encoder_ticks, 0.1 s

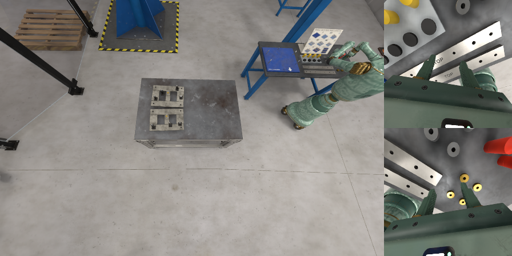R joints 63 28 -56 92 106 -131 53, 519 -167 860, 0 0 -100, 71 -70 0, 56. L joints 64 4 -55 78 99 -138 64, 520 20 863, 0 0 -100, -70 -71 0, 54. Torso joints 290. Base. Camera -828 2068 2161, 29 -6 -95, -4 -100 5
2770,2371,1409,3098,3255,557,2648,56,2778,2092,1424,2933,3178,477,2772,54,290,0,0,2048

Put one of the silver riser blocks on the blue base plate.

2770,2372,1408,3101,3256,557,2650,56,2778,2094,1423,2937,3180,476,2775,54,290,21,-19,2041
